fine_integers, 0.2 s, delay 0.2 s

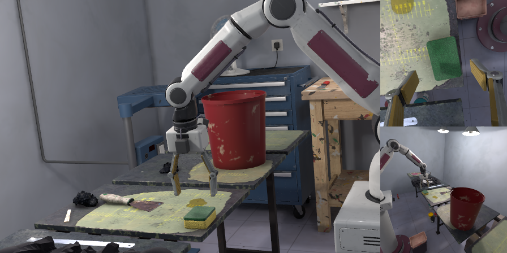R 543 70 99, 1 -11 -99, -100 -7 0, 94. Camera -101 1390 557, 43 -88 -19, -90 -42 -10
54307,6970,9939,22391,-20963,1198,9392

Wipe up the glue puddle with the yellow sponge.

54182,6357,4525,22397,-20950,1195,9392
